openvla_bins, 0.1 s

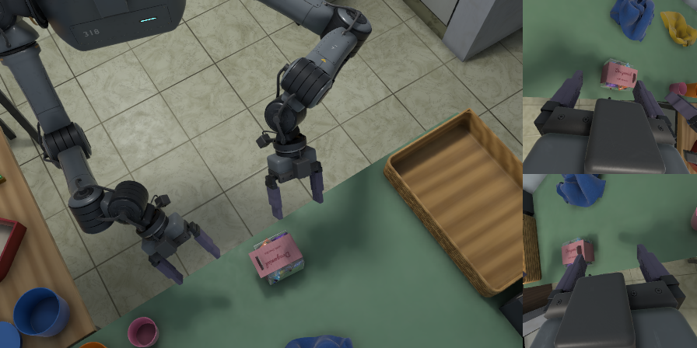R -141 197 1119, 59 67 44, -79 58 19, 94. L 79 66 1116, 14 91 39, -86 31 -40, 94. Base. Camera 1219, -3 -41 -91

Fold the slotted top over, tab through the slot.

done
